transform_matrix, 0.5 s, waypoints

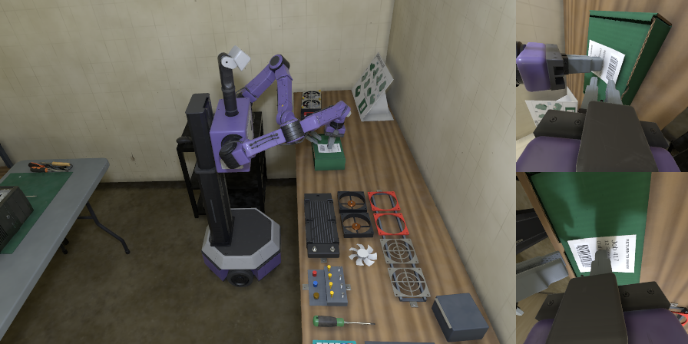R 536 -2 887, -21 0 -98, 98 3 -21, 0. L 472 13 918, 77 1 -64, -64 -1 -77, 18. Base. Camera 328 -1557 1964, -9 78 -62, 100 5 -8
right matrix: -0.025 0.978 -0.207 0.536 1.000 0.026 -0.001 -0.002 0.005 -0.206 -0.978 0.887; gripper: 0.000
left matrix: 0.009 -0.641 0.767 0.472 -1.000 -0.008 0.006 0.013 0.003 -0.767 -0.641 0.918; gripper: 0.018
base: 0.000 0.000 0.000

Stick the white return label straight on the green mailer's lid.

right matrix: -0.009 0.978 -0.206 0.511 1.000 0.009 -0.003 -0.002 -0.001 -0.206 -0.978 0.899
left matrix: 0.011 -0.642 0.767 0.497 -1.000 -0.008 0.008 0.125 0.001 -0.767 -0.642 0.958; gripper: 0.058
base: 0.000 0.000 0.001
